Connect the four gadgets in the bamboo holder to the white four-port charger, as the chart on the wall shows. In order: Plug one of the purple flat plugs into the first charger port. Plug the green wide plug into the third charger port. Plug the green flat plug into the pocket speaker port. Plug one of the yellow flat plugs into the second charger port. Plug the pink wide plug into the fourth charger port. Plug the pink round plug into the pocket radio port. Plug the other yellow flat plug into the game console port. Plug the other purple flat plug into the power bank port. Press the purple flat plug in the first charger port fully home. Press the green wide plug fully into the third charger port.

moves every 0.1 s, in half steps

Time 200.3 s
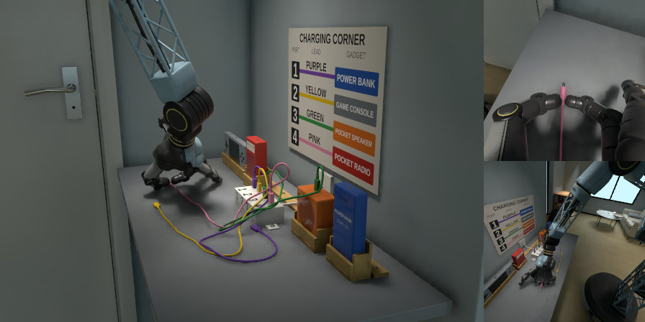C515 R457589542473577559587493549004t500483658i530608669m500511660r470620661e427436471

R500476500i500500499m500485492r500492506
R500478500t500510495i500496502m500484491r500492506
R500486500t500509495i500493504m500486492r500492506
Rr500492505
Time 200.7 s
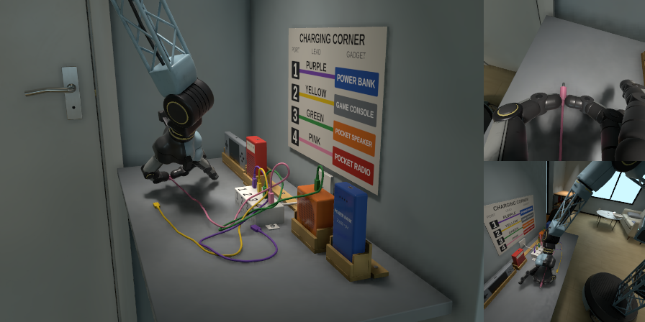C515 R457586543473576558587493549004t500483658i530604671m500511661r470611668e426433471

Ri500494504r500492505
Ri500493504r500493504
R500496498500498498500i500493503r500493504
R500486500497492486500r500493504
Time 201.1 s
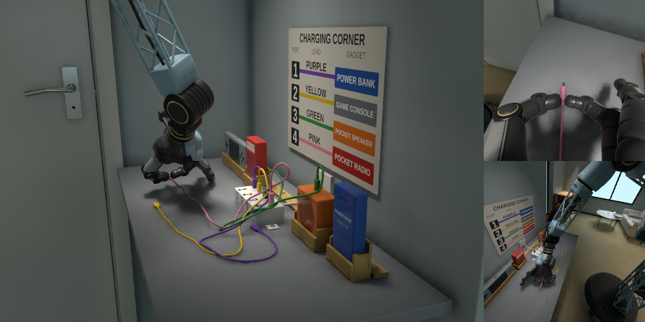C515 R457585542473577558586493550004t500483658i530596675m500511661r470603673e426433471

R498472500495484475500
R496460501491480467500t500510494i500499501m500484491r500496502
R496456503491480465500t500512493m500482489
R498454502490480463500t500514491m500479486
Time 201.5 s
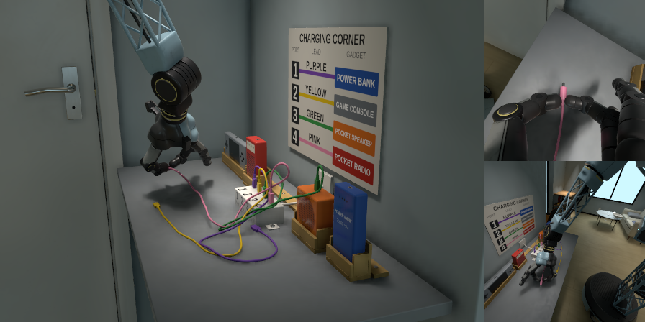C515 R457578543484584551576477561004t500483658i530595676m500511661r470598675e418423474

R498452500490480463500t500515490m500477484r500498500
R496448501491478465500t500516490i500501500m500476484r500499500
R496446501491478465500t500517490i500502499m500475483
R500444500491480465500t500517489i500503499r500502499e449442498
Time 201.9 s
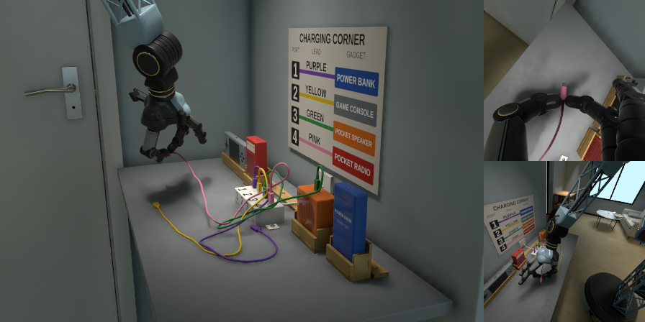C515 R457568543498589545558464573004t500484659i530596676m500511661r470596675e408411475

R506442499491480465500i500501499m500474482r500501500e450444496
R513444495489480466500t500518488m500473480e454448495
R517444494489480466500t500517489i500499500m500474482r500499500e456454495
R525448491488482464500t500518488i500499500m500472480r500498501e460460494
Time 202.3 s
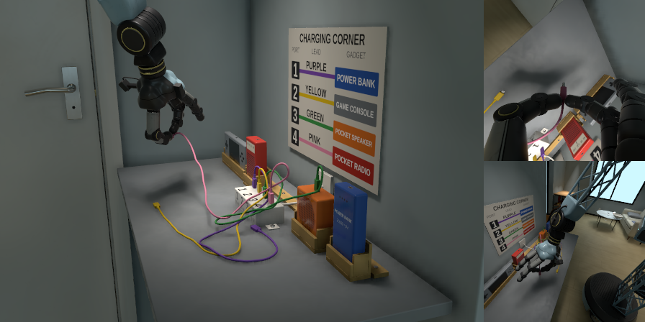C515 R460557542514591540538458582004t500484659i530596675m500511661r470597675e399400473

R532452489488482464500t500519487m500471479e466466493
R540458488486482464500m500471478e474474495
R546464484487482466500i500499501r500499500e483482495
R550470484485482466500e489488496
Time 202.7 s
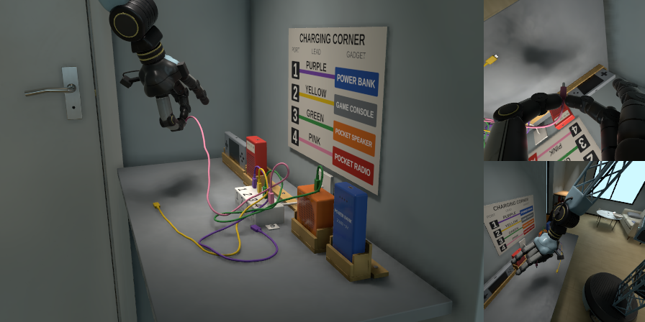C515 R469549539531588535517458589004t500484659i530596676m500511661r470595676e395395471

R554474483483484465500t500518488m500472480r500498500
R556478484483484465500t500515490i500498501m500477484r500498501
R556480484483484465500t500517489m500474482r500499501e509500496
R560482482483484465500t500519487i500499500m500472479
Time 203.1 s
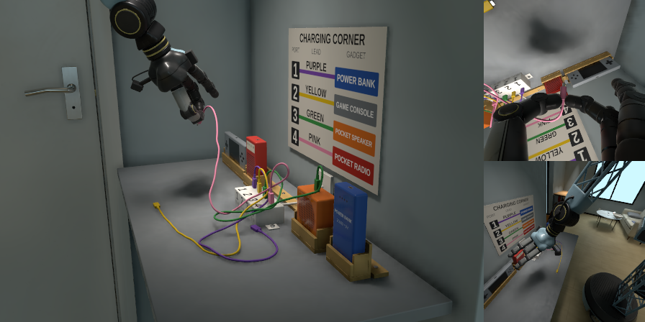C515 R481544536548583530497468595004t500484659i530594677m500511661r470594677e394394471

R558484484483486467500m500471478
R557488490481486467500
R558492494481486465500i500501500
R561498498481484465500
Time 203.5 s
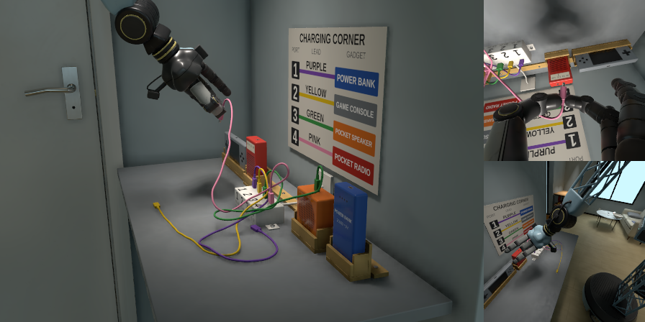C515 R493542534563574525482483597004t500484659i530594676m500511661r470594677e396397473

R562504502483484465500e513540524
R563512507483486467500e513552532
R562518514485488468500e513560534
R556520513492492479500e518554527
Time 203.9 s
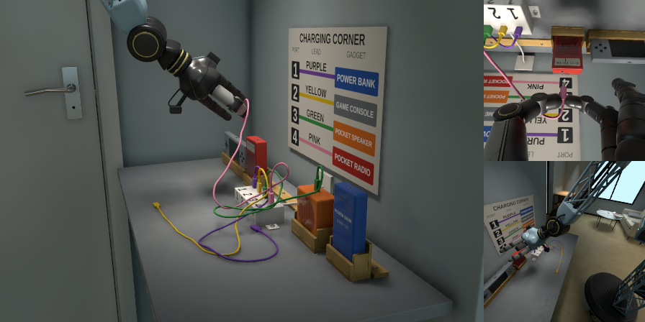C515 R506544535575562524470499595004t500484659i530595677m500511661r470594677e398406478

R543518512496496491500e519540514
R526508507t500520487m500470478r500501499e515522505
Re506508501
Rt500517489i500498500m500474482r500499500
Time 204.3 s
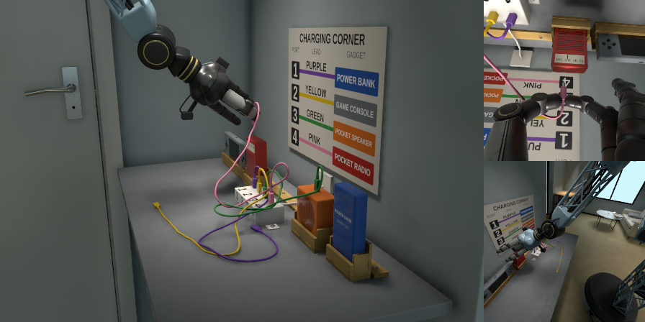C515 R510546537576561524469500595003t500484659i530594677m500511661r470594676e401411480

Rt500514492i500496502m500478486r500495502
Rt500511494i500496502m500483490
R500500500i500499501r500498501
R500500500i500501499r500502499
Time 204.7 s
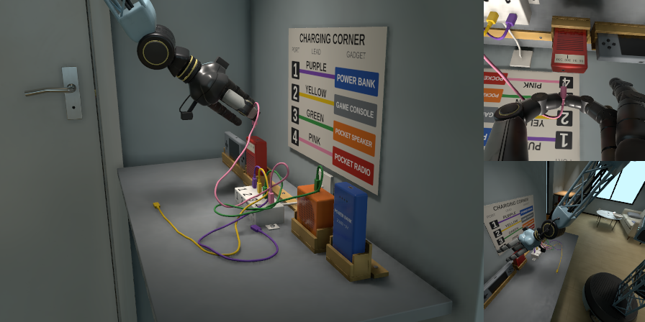C515 R510546537576561524470500595003t500484659i530591678m500511662r470590678e401411480

R502504500
R506510499
R508514498i500502499r500502499
R508516498500498500500
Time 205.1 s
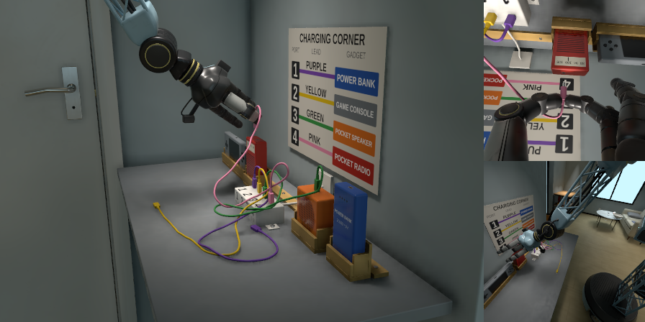C515 R511548536576561524470500595003t500484659i530593677m500511662r470593677e402413480

R506516499
R504518499
R500518500
R500514500
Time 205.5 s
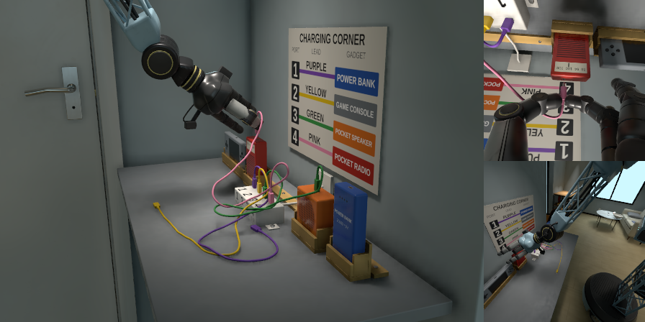C515 R512552536576561525469500595003t500484659i530593677m500511662r470594676e405415480

hold
hold
R500500500
hold
hold
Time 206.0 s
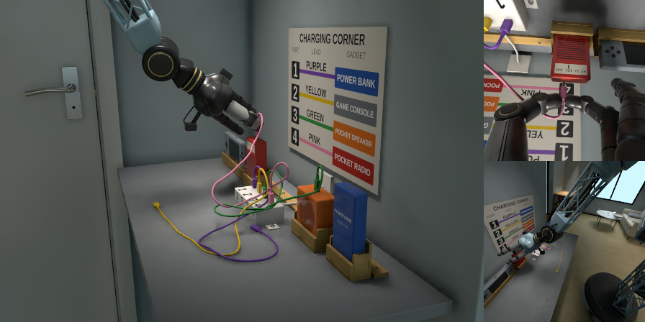C515 R512553537576561525469500595003t500484659i530593677m500511662r470594676e405416480

hold
R498500498498500500500
R498502498
R498504498498500500500
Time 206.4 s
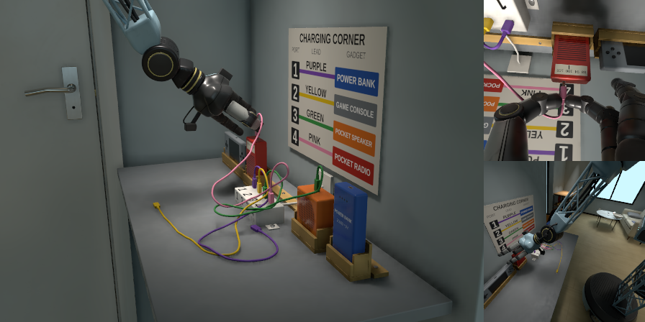C515 R512553536575561524469501595003t500484659i530593677m500511662r470594676e405416481

R500506498
R500506500
R500506500
R500508500t500512493i500501500m500482489r500501500e493506507
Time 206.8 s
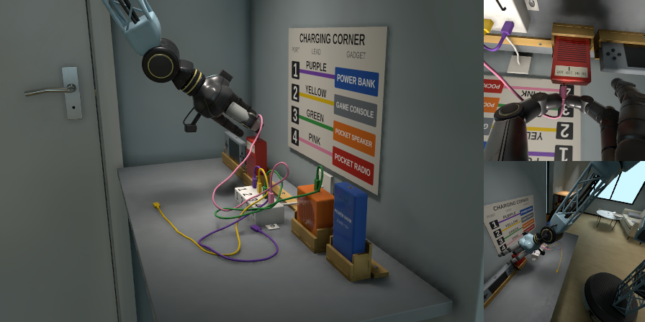C515 R512554536576561524469501595003t500484659i530593677m500511662r470594676e405417481

R500508498t500513491m500479486e495508507
Rt500515490m500476484e497506505
R500506498t500517489m500474482
Rt500519487m500471479
Rt500520486m500469477
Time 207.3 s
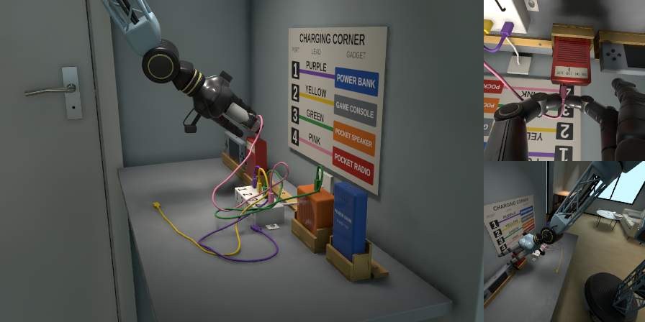C515 R512554536576561524469501595003t500484659i530594677m500511662r470595676e404418482

hold
hold
R500508500
R500512498
R500514498
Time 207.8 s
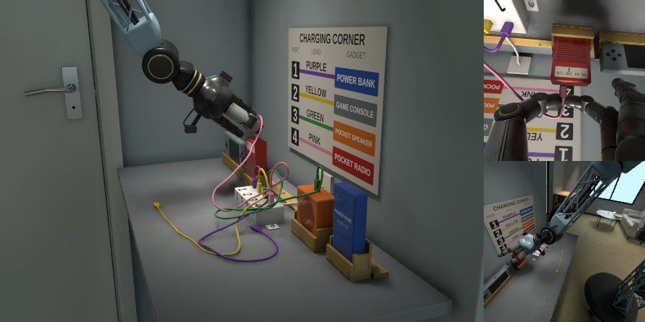C515 R512554536576561524469501595003t500484659i530594677m500511662r470595676e404418482

R500516498
R500516500
R500518500
R500520498
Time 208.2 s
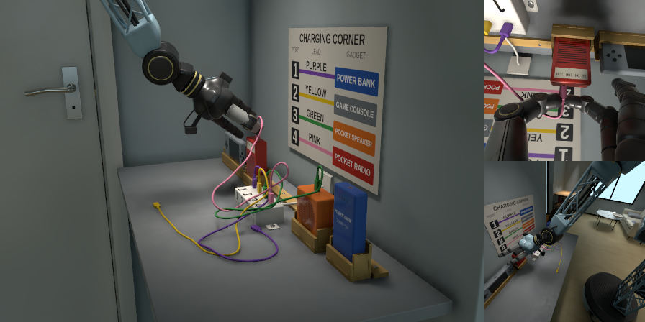C515 R512555536576561524469501595003t500484659i530594677m500511662r470595676e404419482

R500522498
hold
hold
hold
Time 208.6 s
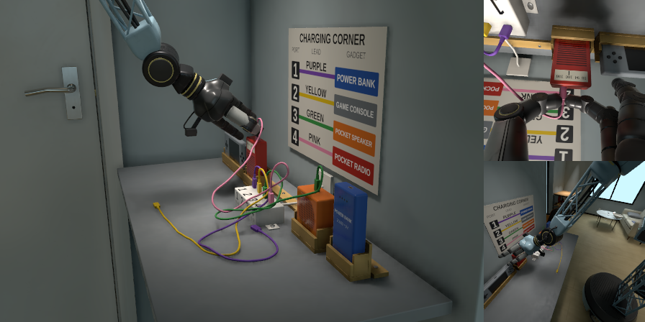C515 R512556536576561524469501595003t500484659i530594677m500511661r470595676e405419482

R500508500t500518488i500503498m500472480r500503499
R500502500t500512492i500515492m500482488r500514492
R500500502t500502497i500524486m500498496r500521488
Rt500495499i500522486m500508499r500521487
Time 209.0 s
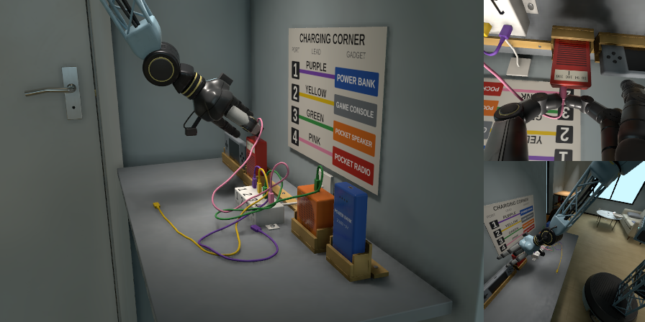C515 R512556536575561524469501595004t500484659i530612667m500511661r470610668e405419482

Rt500491499i500515489m500513498r500518487
Rt500490499i500507494m500513499r500511491
Ri500509492m500507500
Rt500498500m500501501
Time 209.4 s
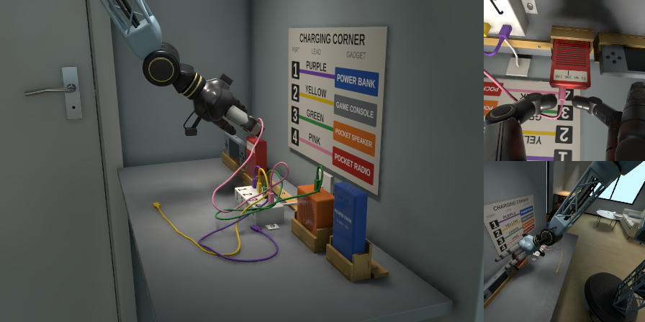C515 R512556537575561524469501595025t500475657i530621660m500523659r470624658e405419482

Ri500505496
R498498498i500504496
R487496495i500502498
R471492490
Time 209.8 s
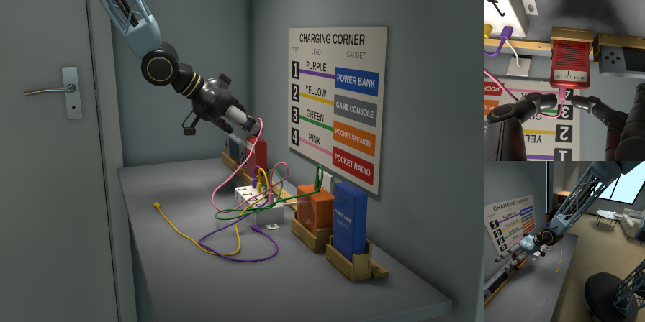C515 R510555536575561524469501595023t500476658i530625657m500522660r470624657e404418482

R451486481
R436478478500502502500
R434474477506508509500e469446488
R439476480510514520500
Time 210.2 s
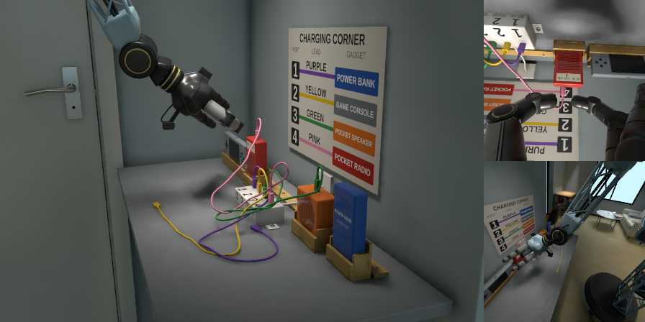C515 R498551532574563524472497596023t500476658i530625657m500522660r470624657e400410480

R449482480514518528500
R458488482517520531500
R461494479519522533500
R463500479517520533500
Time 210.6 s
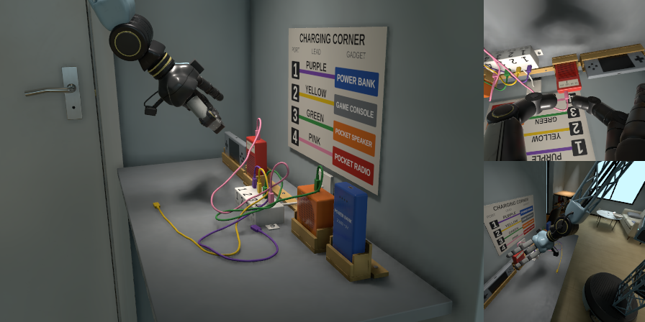C515 R489549528563575522487482597023t500476658i530625657m500522660r470624657e399400474

R463502477517520533500
R463504477517520533500e505474473
R463506477517520533500e507476472
R462508475517520533500e512480471
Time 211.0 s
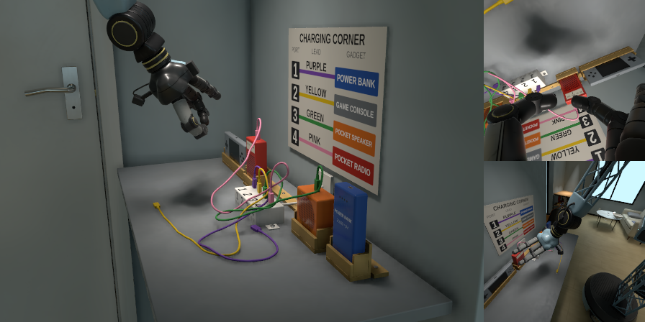C515 R481550524549584524505470595023t500476658i530625657m500522660r470624657e401395467

R464508475517520533500e518482468
R464510473517520535500e520486467
R464512473517520535500e521488465
R464512473519520535500e526490466
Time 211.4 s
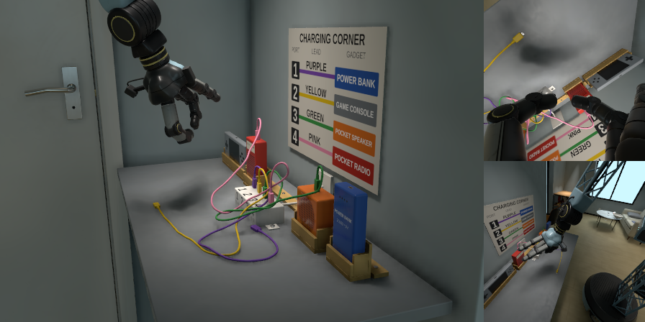C515 R474552520534590529524462589023t500476658i530625657m500522660r470624657e405392460

R457516470518520537500e531492463
R459514470517522535500e536496458
R464514473517520533500
R462518473517520535500
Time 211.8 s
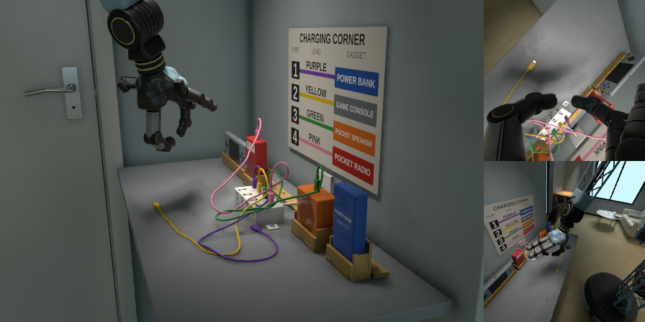C515 R465555514517592536546461579023t500476658i530625657m500522660r470624657e412391452

R466520474517520535500
R468526476515520534500
R471532477515520534500
R473536479517520533500
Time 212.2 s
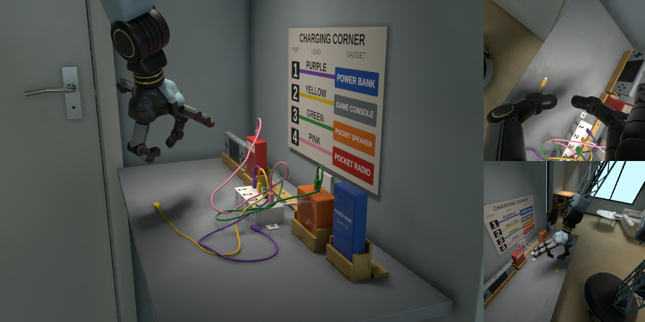C515 R459561510502590544565466567023t500476658i530625657m500522660r470624657e420393446

R478538482517520533500
R483540485517520531500
R487544488519522531500
R492546489519524531500
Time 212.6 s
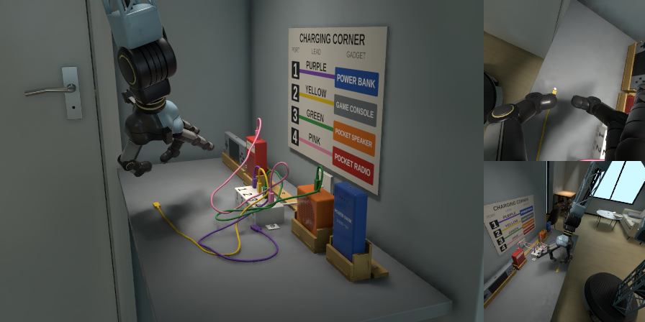C515 R455569507490583555581475553023t500476658i530625657m500522660r470624657e431402440

R496548491520524529500
R497548495520522529500
R499550496520524527500
R503550495520524527500
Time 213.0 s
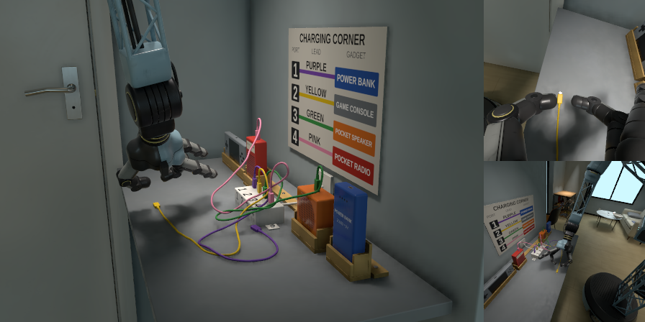C515 R454578507485573567592486536023t500476658i530625657m500522660r470624657e443416433

R502548498517520521500
R499544496513514514500
R500528498507506507500
hold
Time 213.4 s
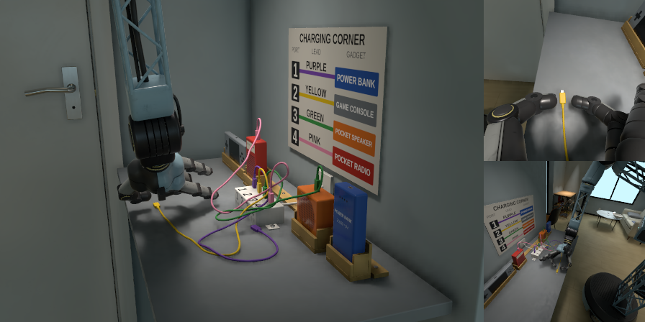C515 R455585507484566573596492528023t500476658i530625657m500522660r470624657e451428428

hold
hold
hold
R500514502500502500500
R500526502
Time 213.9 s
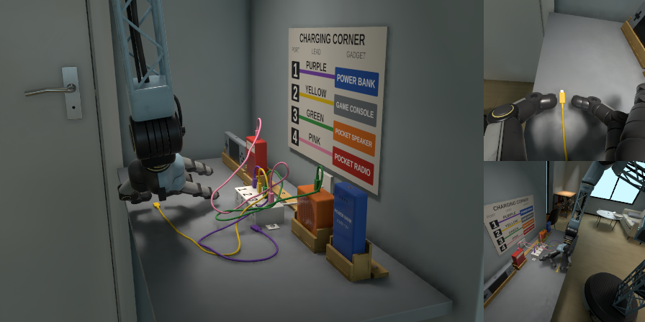C515 R455586507485566573596492527023t500476658i530625657m500522660r470624657e451429428

R500532502
R500524500500500500500
R500518500
R500516498
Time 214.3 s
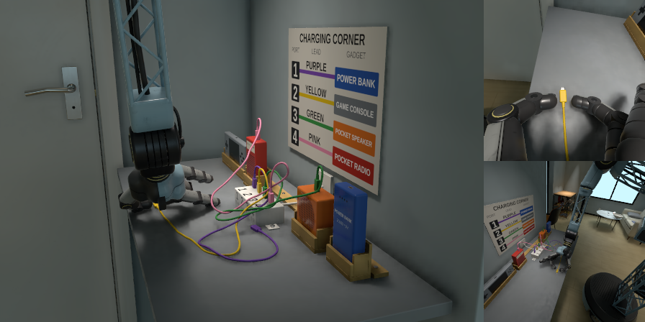C515 R454590507486566573596490527023t500476658i530625657m500522660r470627655e452433429

Rt500502500m500498500
Rt500504501m500495500
Rt500504501m500495500
Rm500495500
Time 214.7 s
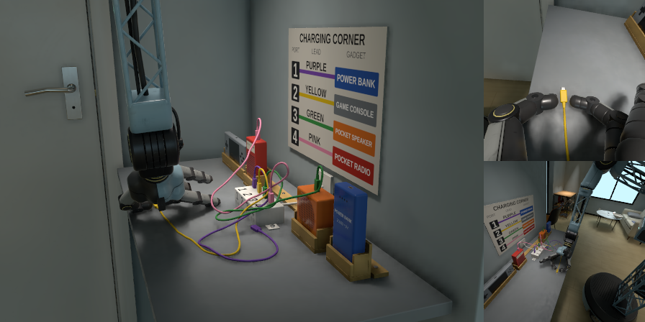C515 R454591507486566573596490527017t500478657i530625657m500518660r470628654e452433429

Rt500503501m500495500
Rt500503501m500495500
Rt500503500m500495500
Rt500504500m500495500
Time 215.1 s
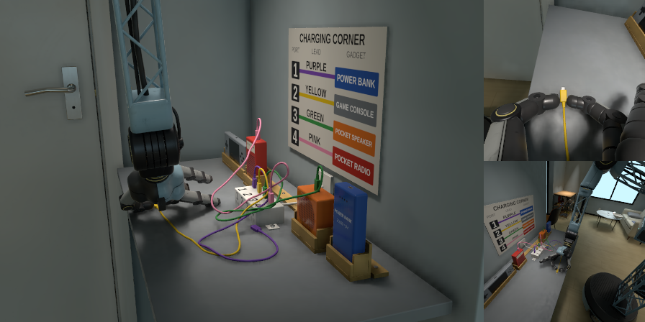C515 R454591507486566573596490528009t500481658i530625657m500513660r470628654e452433429

Rt500504500m500495500
Rt500504500m500500499
Rt500500499i500499501m500497498r500496504
Rt500502498i500493506m500494496r500493506
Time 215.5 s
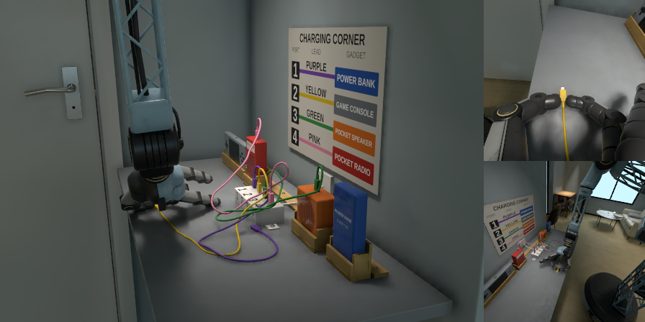C515 R454591507486566573596490528006t500482658i530625657m500512660r470628654e452433429

Rm500494497
Ri500493506r500492507
Ri500492506
Ri500492506
